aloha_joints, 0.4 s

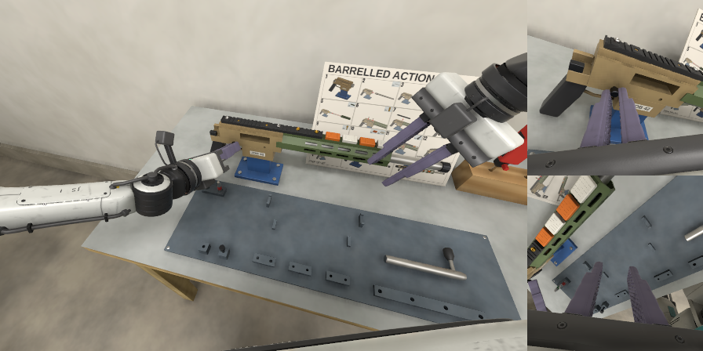R joints 75 78 -61 123 102 -83 -67, 396 -264 1024, 16 34 -93, -90 -33 -28, 38. L joints 73 40 -104 109 -11 -38 -54, 585 31 928, 78 -51 -36, -30 -82 50, 12. Torso joints 380. Base. Head -6 51. Camera 146 -8 1343, 63 -7 -78, -10 -99 0
[1.274, 0.702, -1.819, 1.897, -0.188, -0.668, -0.940, 0.09, 1.302, 1.358, -1.065, 2.139, 1.782, -1.443, -1.170, 0.30, 0.380, 0.000, 0.000, 0.000, -0.103, 0.888]

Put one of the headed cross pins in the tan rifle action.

[1.280, 0.678, -1.816, 1.853, -0.174, -0.644, -0.942, 0.00, 1.301, 1.356, -1.066, 2.133, 1.782, -1.443, -1.174, 0.30, 0.380, 0.000, 0.000, 0.000, -0.103, 0.888]
